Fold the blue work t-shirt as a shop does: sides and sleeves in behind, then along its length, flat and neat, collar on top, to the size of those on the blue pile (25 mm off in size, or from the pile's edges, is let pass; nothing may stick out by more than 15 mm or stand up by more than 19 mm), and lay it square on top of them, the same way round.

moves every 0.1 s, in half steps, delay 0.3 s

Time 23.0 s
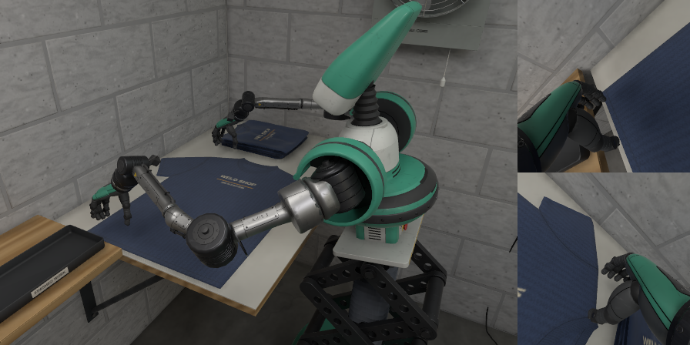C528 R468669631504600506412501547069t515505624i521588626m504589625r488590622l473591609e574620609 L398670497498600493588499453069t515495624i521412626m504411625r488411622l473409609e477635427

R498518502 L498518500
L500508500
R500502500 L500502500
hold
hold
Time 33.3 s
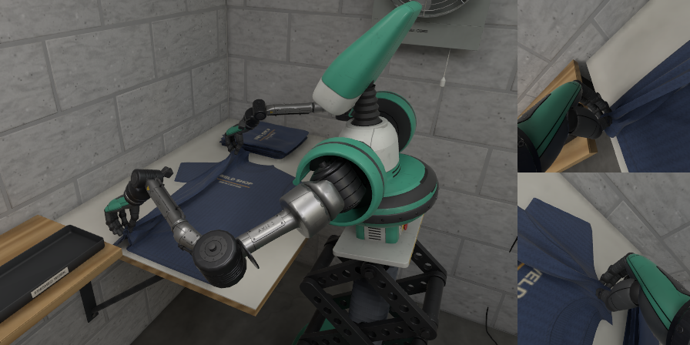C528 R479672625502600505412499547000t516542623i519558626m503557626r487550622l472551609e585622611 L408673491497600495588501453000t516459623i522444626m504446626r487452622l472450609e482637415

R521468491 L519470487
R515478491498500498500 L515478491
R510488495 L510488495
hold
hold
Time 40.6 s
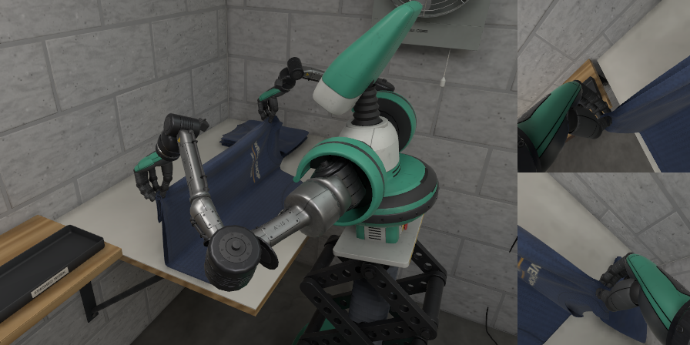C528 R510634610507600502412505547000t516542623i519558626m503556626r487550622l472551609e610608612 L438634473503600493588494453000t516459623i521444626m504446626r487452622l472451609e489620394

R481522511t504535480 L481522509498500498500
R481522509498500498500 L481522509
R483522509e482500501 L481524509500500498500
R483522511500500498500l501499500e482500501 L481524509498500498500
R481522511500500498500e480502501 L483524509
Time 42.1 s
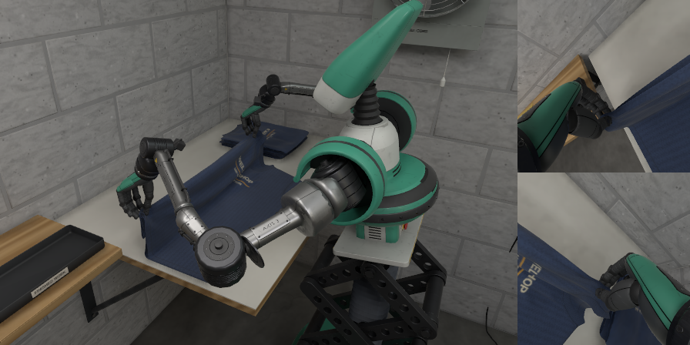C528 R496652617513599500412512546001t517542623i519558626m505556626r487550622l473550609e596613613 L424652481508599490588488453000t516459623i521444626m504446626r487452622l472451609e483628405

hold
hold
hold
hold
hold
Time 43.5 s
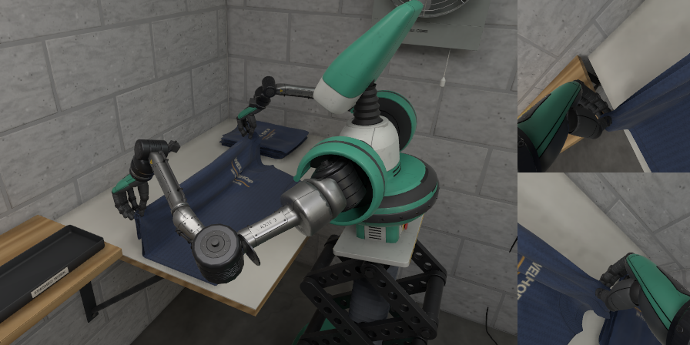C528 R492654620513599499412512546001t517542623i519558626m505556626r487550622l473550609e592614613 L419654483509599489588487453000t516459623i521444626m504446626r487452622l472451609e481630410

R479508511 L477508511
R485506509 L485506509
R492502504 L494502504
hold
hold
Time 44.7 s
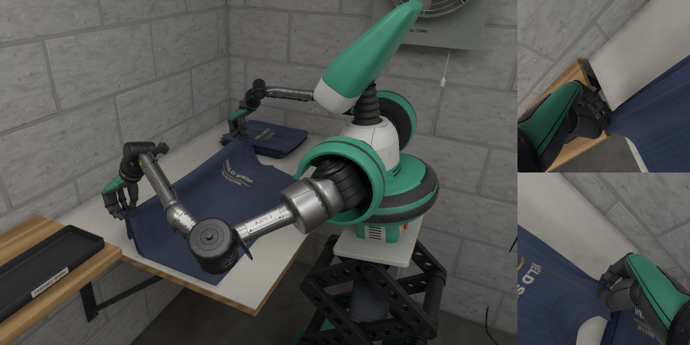C528 R483658624513599499412512546001t517542623i519558626m505556626r487550622l473550609e583616612 L412658488509599489588488453000t516459623i521444626m504446626r487452622l472451609e479631417

R488514507 L488514507
R483520509500500498500 L483520509500500498500
R481524511 L479524511
R479528511498500498500 L479528511
R477528511 L479528511498500500500
R477528511 L477528511
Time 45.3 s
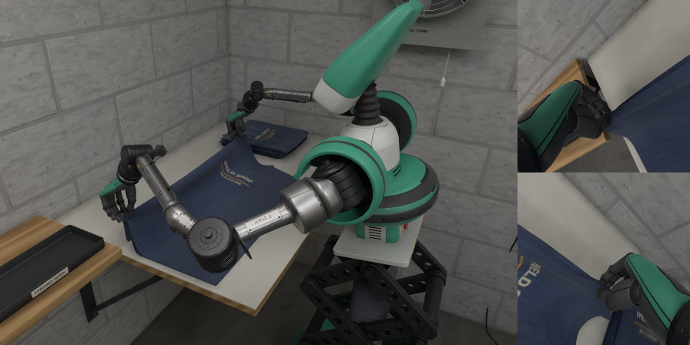C528 R481661625514599499412513546001t517542623i519558626m505556626r487550622l473550609e581617611 L409661489509599489587487453000t516459623i521444626m504446626r487452622l472451609e478632420

R477526513500500498500 L477528511498500498500
R477528511 L479528511
R477528511 L479528511
R479528511 L479528513500500500500
R479528511500500498500 L481530513
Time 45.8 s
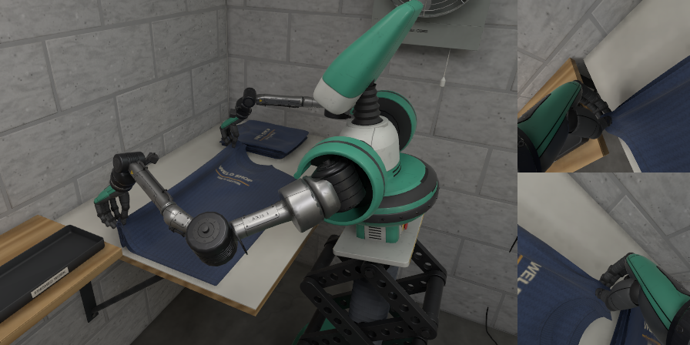C528 R475669629516599497412515546001t517542623i519558626m505556626r487550622l473550609e573619609 L403669492511599488587485454000t516459623i521444626m504446626r487452622l472451609e476633427

R479530511 L481530513500500498500
R477530509 L479530513
R477526509500502500500 L479526513498500500500
R477520509 L479522513
R477516511 L479516513
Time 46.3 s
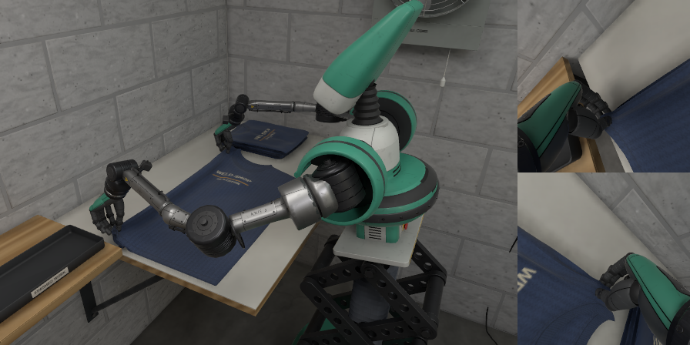C528 R469677632517598497413517546001t517542623i519558626m505556626r487550622l473550609e565622605 L397677496513598488587483454000t516459623i521444626m504446626r487452622l472451609e475634435

R481510509502500500500 L485510509
R488504505 L490506505
R494502502 L494504502
hold
hold
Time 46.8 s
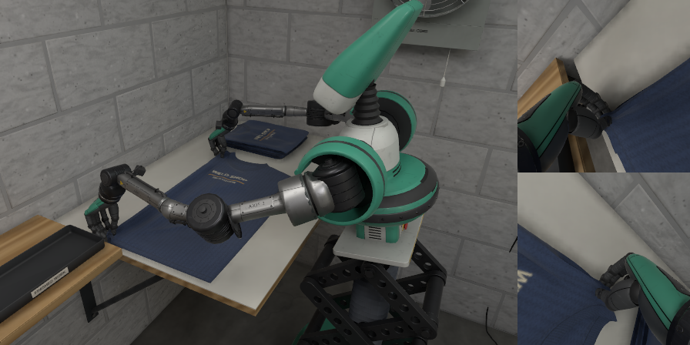C528 R463683634518598496413518546001t517542623i519558626m505556626r487550622l473550609e556624600 L392682499513598487587482454000t516459623i521444626m504446626r487452622l472451609e475632445

hold
hold
R498498502500500502500t503532482i500477490m500487494r500501500l499501500 L498498502502500502500t504466481i498523489m501511494r500499500l500498500
R496498502502500504500t501514493i501491496m499499498r499510502l498508501 L494498502502500504500t501484493i499508496m500499498r499488501l497489502
R494498504502500506500t499487501i501512500m499516500r499524501l498523502 L494498502502500506500t499512501i500487500m500487500r499477502l498475502
R492498504502500506500t498472501i500518499m500521499r500525500l499526501 L494496504502500506500t498527502i499477500m499477500r499469501l500474500
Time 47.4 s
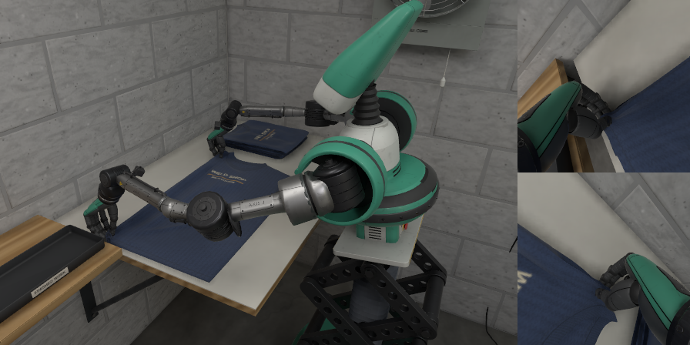C528 R462683634518598497413517546001t517542623i519558626m505556626r487550622l473550609e555624599 L391683500513598487587483454000t516459623i521444626m504446626r487452622l472451609e475632446

R494496504502500506500t498468502i500524500m501520499r501518499 L492496502502500504500t499532501i500477499m499478499r501479499
R494496502504500506500t499479501i500515500m500512499r501510499l500513498 L492498502502500504500t499522500m500484499l502492499
R494498502t499493500m500505500r501506499l502507498 L494498504504500506500t500507500i500495500m500494500r501496498l501493499
R492498500502500504500i500501500m500501500 L494498504504500506500
R492496502502500506500t500501500i500499500 L494498502502500506500t500498500i500501500
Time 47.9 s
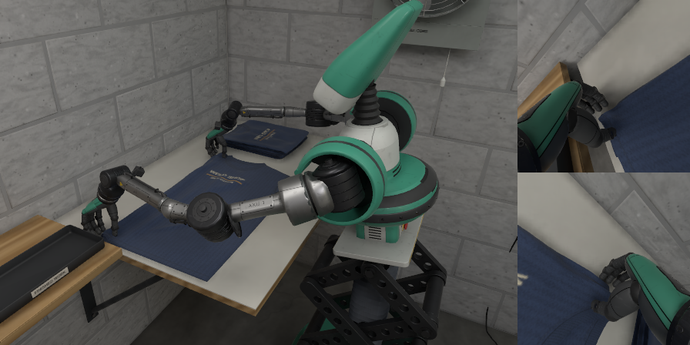C528 R460682636513599499412512547048t515515624i521578625m504578625r487576622l471577611e556624600 L389682501509599489588487453047t515484625i521421625m504423625r487422623l472423610e475633446

R494498504502500506500t500501500 L494498502502500506500
R494498504502500506500 L494498502502500506500
R494498502502500506500 L494496504502500506500
R494498502502500506500 L494496504504500504500
R494498502502500506500 L494498502504500504500
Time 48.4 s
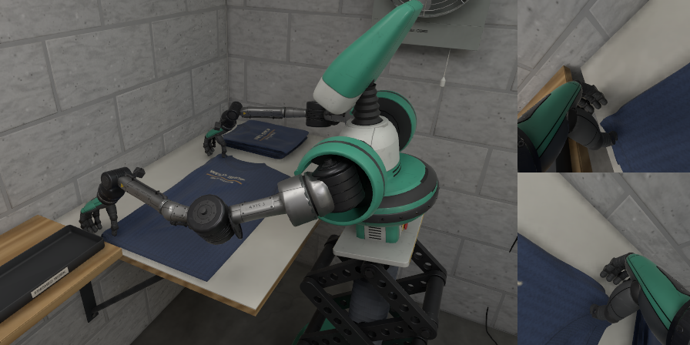C528 R458682637509600501412507547053t515513624i521580626m504580625r488581622l473583609e556624600 L387682502503600492588493453052t515487624i521420625m504419625r487419621l472417609e475634445

R492498502504500506500 L492498502502500506500
R494498502 L494498502502498506500
R496498502502500502500 L498498502
hold
hold
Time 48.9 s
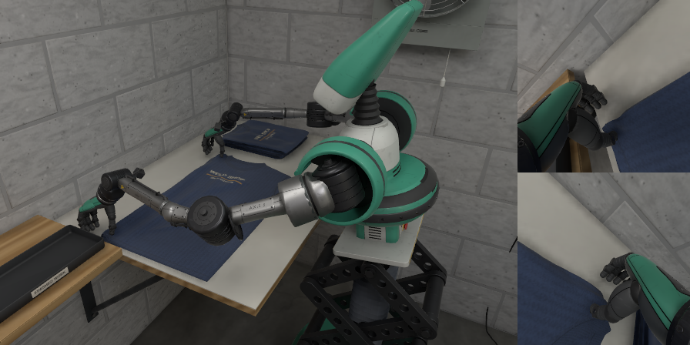C528 R456682638503600505412501547052t515513624i521580626m504580625r488581622l473583609e557625600 L385682503498600495588499453052t515487624i521420625m504419625r487419621l472417609e475634444

L500500500
hold
Rt500497500i500503500m500503500r500503500l500503500 L500498500t500503500i500497500m500498500r500497500l500497500
R502490498t500495500i500505500m500505500r500505500l500505500 L500488500t500505500i500495500m500495500r500495500l500495500
R502478498i500505500 L502478500e493492490
R504462498 L504464500
R506454498 L506454498
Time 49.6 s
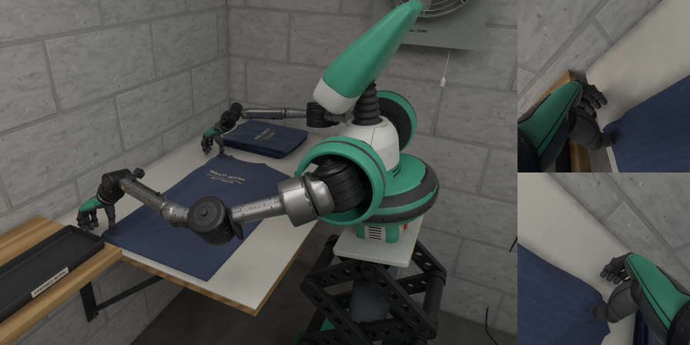C528 R456681638503600505412500547055t515512624i521581626m504582625r488583622l473585609e557625600 L384681503498600495589500454054t515488624i521418625m504418625r487418621l472415609e475634444

R508454494 L510454497
R513464491 L516462495
R519468489 L521468491
R525470484 L527470486
R535474480 L535474484
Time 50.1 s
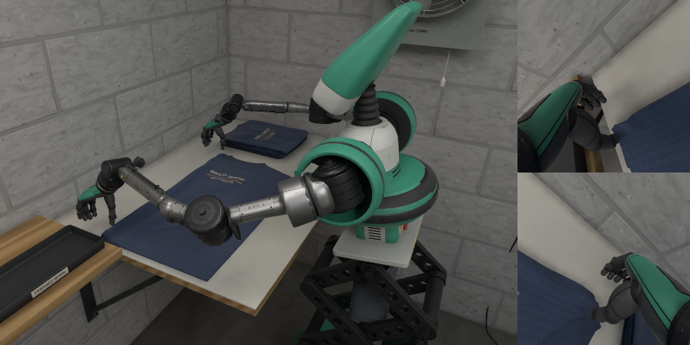C528 R457671637503600505412500547062t515508624i521585626m504585625r488586621l473588609e559622603 L386672503498600495589500454062t515491624i521415625m504415625r487414621l472412609e474632441

R543474475 L541476479
R548478473 L549476477
R554480471 L554480473
R560484466 L560484468
R566488464 L564486466e520496433
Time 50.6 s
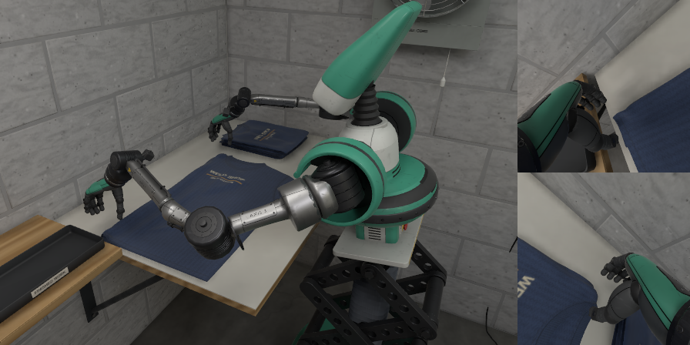C528 R465664632502600506412499547062t515508624i521585626m504585625r488586621l473588609e569619608 L395664498497600495589500454062t515491624i521415625m504414625r487414621l472412609e475633431

R568492464e565488512 L568490466500502498500
R566494466496500498500e561486508 L566494468
R550496473e548488505 L551496475
R535500482 L533500482
R515500491 L515500491
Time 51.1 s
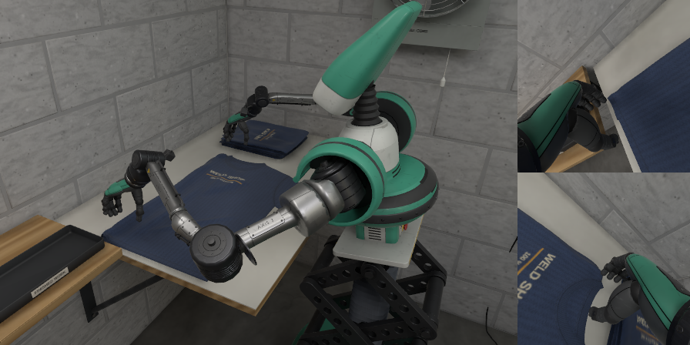C528 R482660623502600506412499547062t515508624i521585626m504585625r488586621l473588609e586617612 L412660490497600495588501453062t515491624i521415625m504414625r487414621l472412609e480633414

hold
hold
hold
R510500495t500498500i500502500m500502500r500502500l500502500 L510500495t500502500i500498500m500499500r500498500l500499500
R519502491t500497500i500503500m500503500r500503500l500501500 L519502491t500504500i500497500m500497500r500497500l500498499
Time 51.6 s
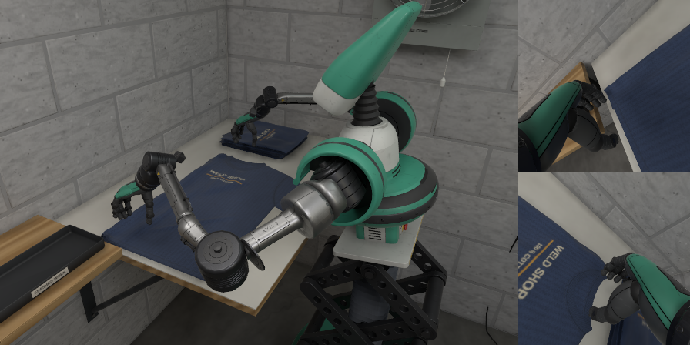C528 R488660620503600505412500547062t515508624i521585626m504585625r488586621l473588609e594616613 L418660487497600495588500453062t515491624i521415625m504414625r487414621l472412609e484632406

R531504484m500503500 L531504484l500497499
R541508479 L543508479
R547514477 L547512475l500497499
R547518475 L549518475
R545520477500500502500 L547522475
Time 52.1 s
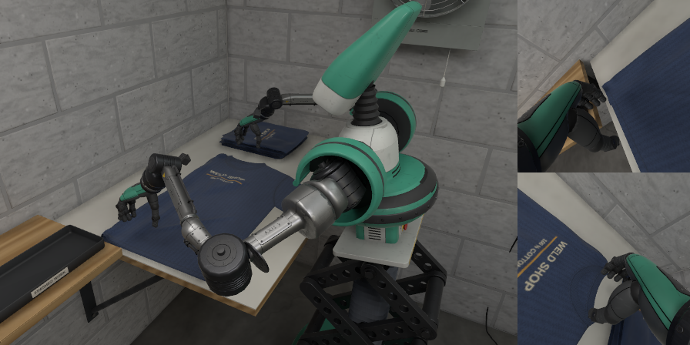C528 R493661617503600505412500547067t515506624i521588626m504588625r488589622l473589609e598615613 L423661484497600495588500453068t515495624i521412625m504412625r487412621l473412609e485631403

R543524479 L543524477502500500500
R539526480 L539526480
R535528482 L537528482
R531530484 L533530482
R529532484 L529532484
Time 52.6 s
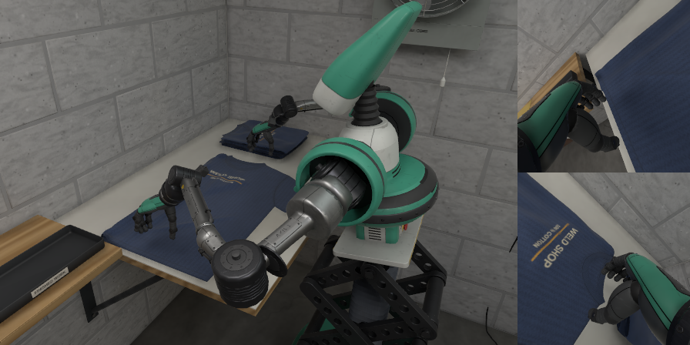C528 R505666611501600505412499547068t515506624i521588626m504588625r488589621l473589609e610614612 L435667478497600496588501453068t515495624i521412625m504412625r487411621l473410609e493626392

R525534486 L527534486
R523536489 L523538489500500500500
R519538491 L519540489
R515540491 L515540491
R510532495 L510532493
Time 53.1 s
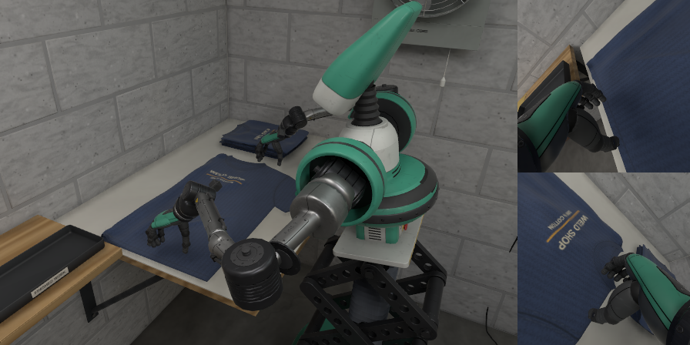C528 R513675607502600505412499547068t515506624i521588626m504588625r488589621l473589609e617613610 L444675474497600496588501453068t515495624i521412625m504412625r487411621l473410609e499620385

R506520498 L506522498
R502510498 L502510500
hold
hold
hold
